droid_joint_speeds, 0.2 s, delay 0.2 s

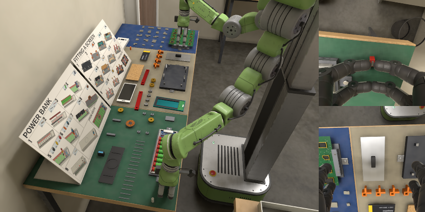R joints 21 -16 63 69 113 156 3, 446 -334 138, 0 0 -100, 0 100 0, 126, tips 18 -74 147, 18 74 147, -18 74 147, -18 -74 147. L joints 51 13 25 58 147 108 10, 401 591 11, 9 9 -99, -10 99 8, 3, tips 19 10 130, 18 -9 131, -18 -6 129, -18 6 130. Torso joints 757. Base. Camera 351 1054 899, 12 -71 -69, -98 -17 1

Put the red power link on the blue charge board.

[0.00, 0.00, 0.00, 0.00, 0.00, 0.00, 0.00, 0.00, 0.000, 0.000, 0.000, 0.000, 0.000, 0.000, 0.000, 0.000, 0.000, 0.000, 0.000, 0.000, -0.05, -0.16, 0.24, 0.18, -0.19, 0.36, -0.13, 1.00, 0.000, 0.000, 0.000, 0.000, 0.000, 0.000, 0.000, 0.003, -0.005, 0.000, 0.000, 0.000, 0.000, 0.000, 0.000, 0.00]
